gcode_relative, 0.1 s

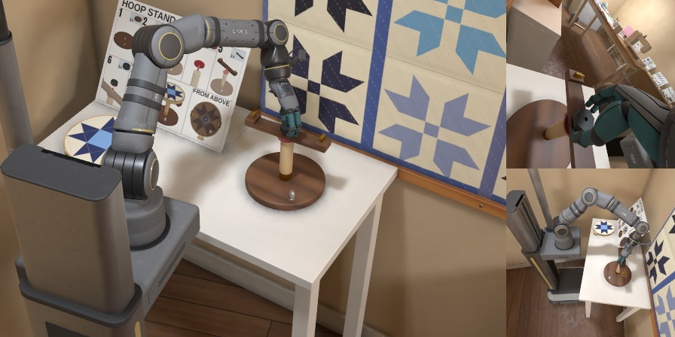R 439 -208 188, 1 1 -100, -76 -65 -1, 46, tips 13 10 105, 21 69 105, 5 67 105. Base. Camera -1040 -697 1425, 70 27 -66, 37 -93 1

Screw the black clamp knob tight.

G91 G1 X0.3 Y0.1 Z-0.1 A-0.1 B0.2 C11.2 S44.4
